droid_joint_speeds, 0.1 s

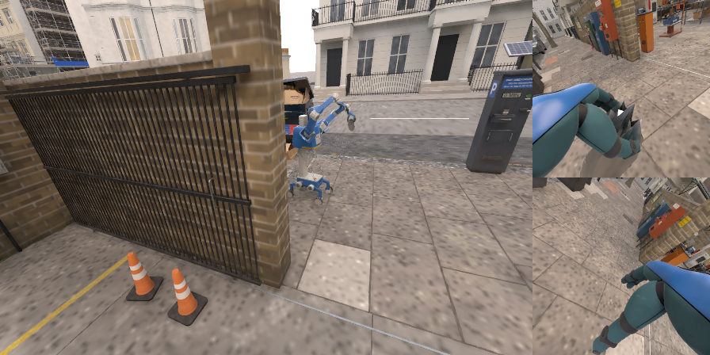R joints 147 60 -91 72 111 -98 43, 495 -129 538, 0 0 -100, 100 0 0, 96, tips 15 -12 123, 21 106 124, 4 106 125. L joints 120 94 -82 111 113 -68 56, 501 191 373, 0 -44 -90, -100 0 0, 52, tips 15 -14 125, 21 -78 125, 4 -83 126. Torso joints 463. Base. Camera 1375 -2889 1051, -55 72 -43, 81 58 -8

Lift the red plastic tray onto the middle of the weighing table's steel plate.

[0.00, -0.01, 0.00, -0.01, 0.00, 0.00, 0.00, 0.00, 0.000, 0.000, 0.000, 0.000, 0.000, 0.000, 0.000, 0.000, 0.000, -0.01, 0.00, 0.00, -0.01, 0.00, 0.00, -0.01, 0.62, 0.000, 0.000, 0.000, 0.000, 0.000, 0.000, 0.000, 0.000, 0.000, 0.000, 0.012, -0.043, -0.04]
